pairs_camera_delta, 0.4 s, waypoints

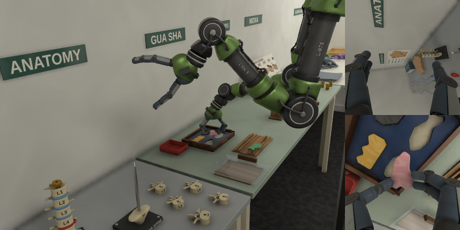R 214 98 1658, 4 93 36, 99 -8 8, 33, tips 0 -25 129, 12 24 131, -12 26 131. L -73 -95 936, -93 34 15, 37 88 31, 126, tips 0 75 145, 12 -74 147, -12 -74 147. Base. Camera 722, -6 -94 -33

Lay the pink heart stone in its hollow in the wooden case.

R: position x=-27 y=+20 z=-1 rotation rx=-0.6 ry=+21.0 rz=+7.0 grip=-15 thumb thumb_x=+0 thumb_y=+11 thumb_z=-5 index index_x=+0 index_y=-8 index_z=-3 middle middle_x=+0 middle_y=-9 middle_z=-3 | L: position x=+0 y=+0 z=+0 | base forward=+0 left=+0 turn_left=+0.0
